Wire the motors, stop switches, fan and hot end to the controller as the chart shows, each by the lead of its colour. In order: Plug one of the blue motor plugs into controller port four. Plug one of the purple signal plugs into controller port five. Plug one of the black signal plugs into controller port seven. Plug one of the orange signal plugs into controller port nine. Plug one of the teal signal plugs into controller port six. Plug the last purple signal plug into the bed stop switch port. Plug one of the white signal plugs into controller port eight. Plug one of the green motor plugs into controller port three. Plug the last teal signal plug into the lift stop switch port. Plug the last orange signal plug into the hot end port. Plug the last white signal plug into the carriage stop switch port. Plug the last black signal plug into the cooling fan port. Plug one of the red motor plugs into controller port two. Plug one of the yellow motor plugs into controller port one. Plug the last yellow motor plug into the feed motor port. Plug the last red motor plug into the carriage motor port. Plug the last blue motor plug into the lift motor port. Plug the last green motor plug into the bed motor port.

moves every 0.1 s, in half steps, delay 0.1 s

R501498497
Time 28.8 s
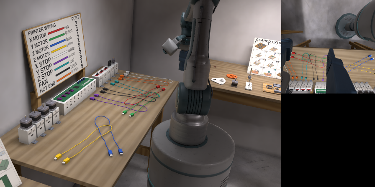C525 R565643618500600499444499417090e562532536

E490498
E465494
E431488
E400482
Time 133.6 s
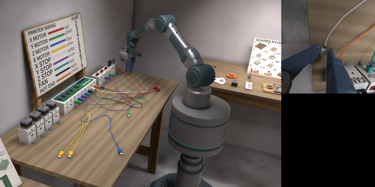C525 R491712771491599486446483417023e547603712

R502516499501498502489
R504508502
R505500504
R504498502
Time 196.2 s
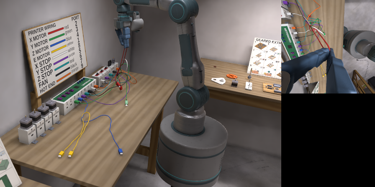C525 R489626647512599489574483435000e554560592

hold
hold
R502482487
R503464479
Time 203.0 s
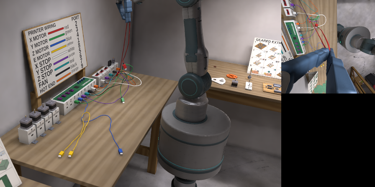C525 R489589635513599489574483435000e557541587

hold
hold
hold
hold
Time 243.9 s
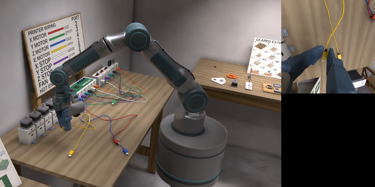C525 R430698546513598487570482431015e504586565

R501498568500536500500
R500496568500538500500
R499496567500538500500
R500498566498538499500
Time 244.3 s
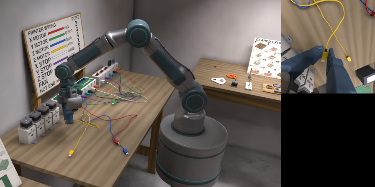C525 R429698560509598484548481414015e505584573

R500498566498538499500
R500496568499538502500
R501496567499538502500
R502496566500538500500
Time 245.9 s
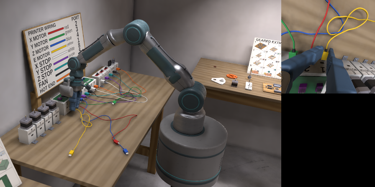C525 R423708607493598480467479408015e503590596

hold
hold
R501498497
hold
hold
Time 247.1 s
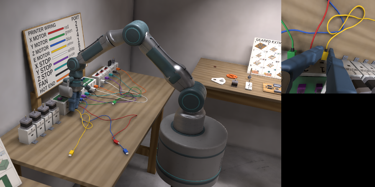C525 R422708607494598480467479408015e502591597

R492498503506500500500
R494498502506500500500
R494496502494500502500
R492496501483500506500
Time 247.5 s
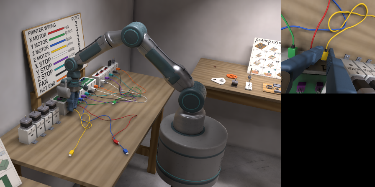C525 R420709608495599484467483407015e500593596

R489496504491500505500
R486498507504500501500
R479498507
R477498508
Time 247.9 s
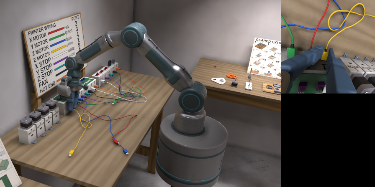C525 R419709608494597478467478408015e500594598

R481498507
hold
hold
R491498503
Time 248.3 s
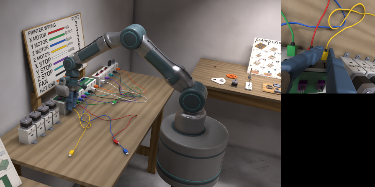C525 R418709608496598479467479408014e498596598

R498498501502500506510
R500498500502500506504
hold
hold
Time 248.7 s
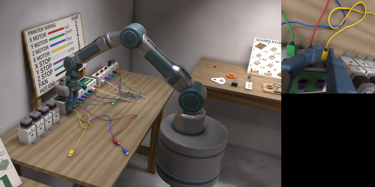C525 R418708608494598479467479408021e499594597

R506498506500500500500
R504496501
R504494501
R505482502
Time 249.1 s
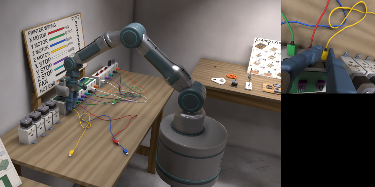C525 R418709608494598480467479408018e500594597

R510468503500500500504
R518456498
R525454487500496500505
R527464467500482500500
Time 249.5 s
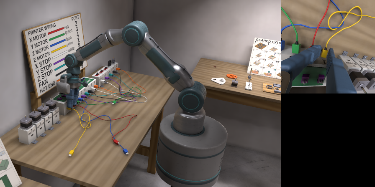C525 R420703608494598480467479408022e503590597

R524480447500470500500
R520492438502464499500
R515496437502464500500
R513496437500464500500
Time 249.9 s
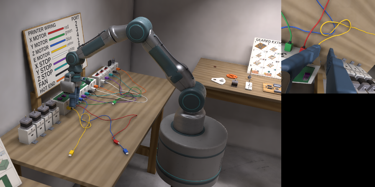C525 R425698599497598480486479403024e506585592

R513498439500462500503
R514498440500462500500
R514498441500462500500
R512496441500464500500
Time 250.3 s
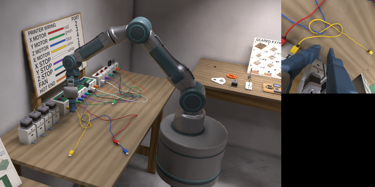C525 R427698585503598480513480403025e506584585

R513496439500464500500
R513498439502462501500
R513498441502462501500
R514496440500464500500
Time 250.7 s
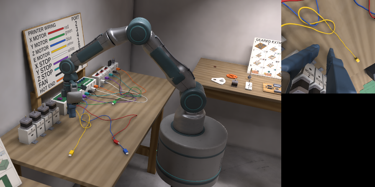C525 R430698572508598483540481411027e506584578

R514496441500464500503
R513498442500464500500
R514498441500464500500
R514498441500462500500
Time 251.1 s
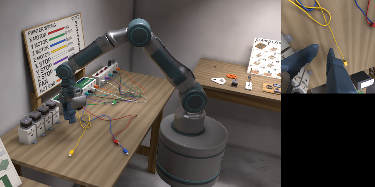C525 R432698559512598486564482425030e506584571

R514496443500462500500
R514496443500464500500
R514498442498464501500
R514498441498464501500
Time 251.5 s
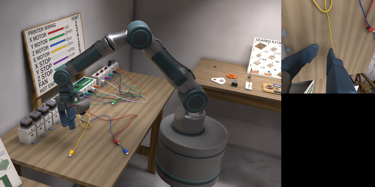C525 R435698546515598491582482446030e506584564

R514498442501464502503
R512500441501462502500
R512504442500462500500
R512508442500464500500
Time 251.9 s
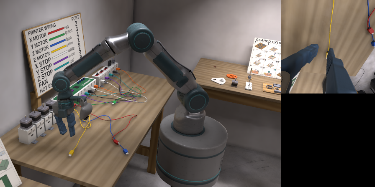C525 R437699533516599495594483471030e506585556

R512510446498466500500
R509506468498480502500
R505500492500494502500
hold
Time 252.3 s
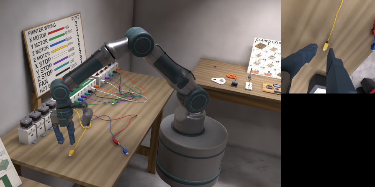C525 R439701522517599499598483494033e506587550

hold
hold
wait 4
R510518507500506500494
R517540513500512500491
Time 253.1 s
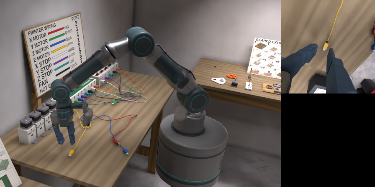C525 R439701522516599499598484494033e506587550

R517548513498514500500
R513542507498510500500
R506534503500506500500
R504528501
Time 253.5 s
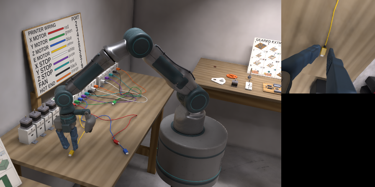C525 R442710524516599497597483485024e504589550

R502522502
R500516502500500500489
R498508502
R496502503
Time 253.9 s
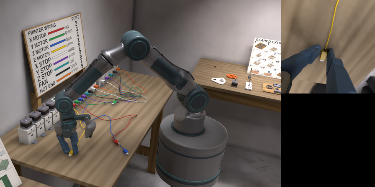C525 R442716524517599497597483484024e502592550

R496502503500500500480
hold
hold
hold
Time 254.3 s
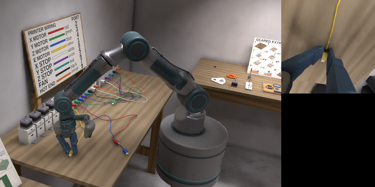C525 R442716525518598497597482484015e501593550

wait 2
R499480504500502502500
R497456509500508502500
R496430515500514500500
R496422523500520500500
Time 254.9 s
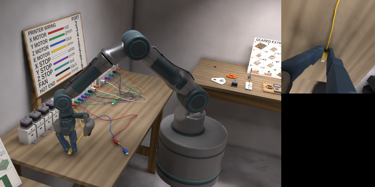C525 R441712525517599497597483482015e503590551

R492438530500528500500
R489460536498534499500
R485478539499536498500
R486488540500536500500
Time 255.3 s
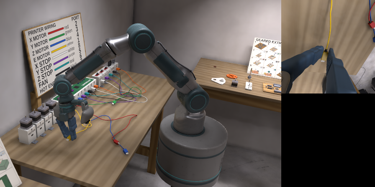C525 R439700531516598493591482463015e507585556

R488494539500538500500
R488494539500538500500
R487496541500536500500
R486498540498536501500
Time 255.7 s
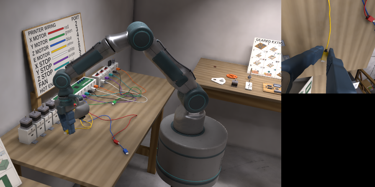C525 R435698540514598489577482438015e506584561

R486498540499536501500
R486496541500536500500
R487496541500536500500
R487498540500536500500
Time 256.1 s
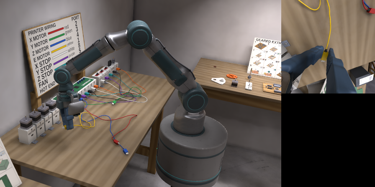C525 R431698548511598485557481420015e505584567

R488496539497536501500
R486496540497536501500
R486496542500536500500
R486498540500536500500
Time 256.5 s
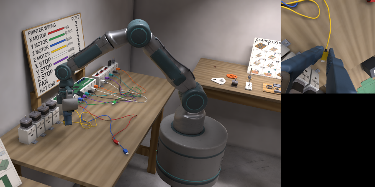C525 R428698557506598481533480408015e505584572

R487498540499536502500
R488498540500536502500
R486496543500536500500
R485498541498536500500
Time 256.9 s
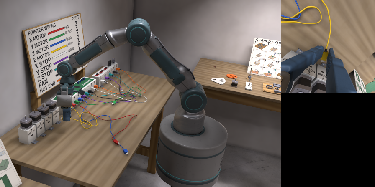C525 R424698565501598480506480402015e505584576

R484502542498536500500
R481506544500536502500
R478516546500532502500
R476528542500526500500
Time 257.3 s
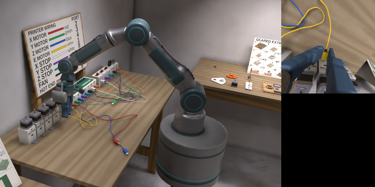C525 R420699575496598480479479404015e504585580

R476536534500516500500
R482536521
R493520509
hold
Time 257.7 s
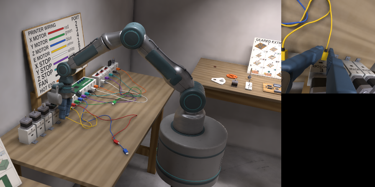C525 R415707582494598480467479408015e499591584

R503496501
hold
hold
R497500503
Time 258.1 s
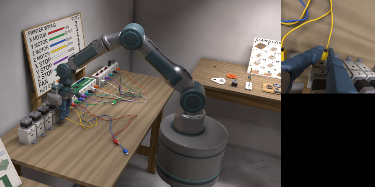C525 R415708582493598480467479408015e499592584

R493502505500498500500
R489502506
R489498506504500499500
R493496504508502497500
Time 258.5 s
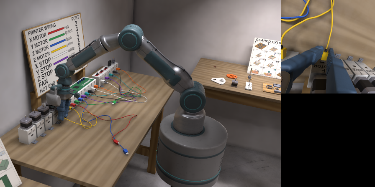C525 R413709583494598480468479408015e497594585

R494496502506500498500
R494496502494500502500
R492494503484500508500
R489496506489500506500
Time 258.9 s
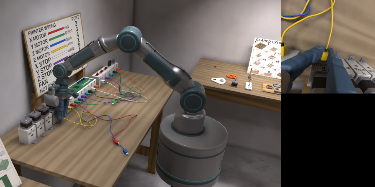C525 R412709583495598482467481408015e496595585

R484496508504500501500
R480498509
R475498509
R482498509
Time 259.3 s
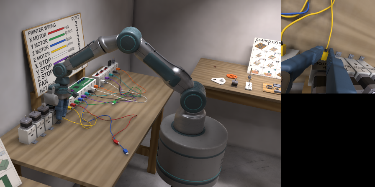C525 R410709583495598480467479408015e495597585

hold
hold
R491498505
R499498503501500504510
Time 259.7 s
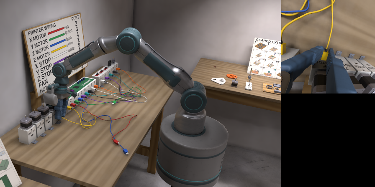C525 R410709583495598479467479408015e494598586

R501498502501500502504
R501496502501498502500
hold
R503494503
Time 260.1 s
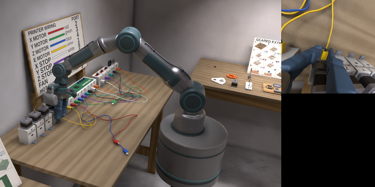C525 R409709583494598480468479408019e495596585

R506482504
R510468505500500500503
R521454499
R532452493500496500505
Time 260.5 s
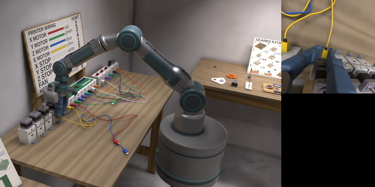C525 R410705584494598480468479408019e496595585

R540464486500482500500
R544480481500468500500
R542492480500462500500
R539496484502462500500
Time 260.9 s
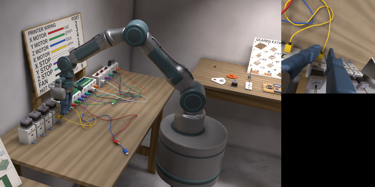C525 R419698581497598479483479404024e503587584

R538498485502464500500
R539498484500464500500
R538498482500462498500
R537498483500462498500
